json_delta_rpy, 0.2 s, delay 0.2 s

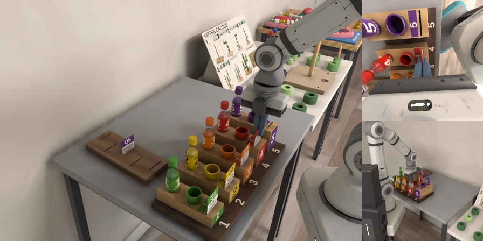R 294 -142 911, 0 -1 -100, -87 50 0, 2. Base. Camera 471 610 1417, 5 -84 -54, -100 -6 1

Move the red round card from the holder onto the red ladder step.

{"arm": {"position": {"x": -0.2, "y": 0.1, "z": -2.2}, "rotation": {"roll": 0.0, "pitch": 0.0, "yaw": 0.8}, "grip": 0.16}}
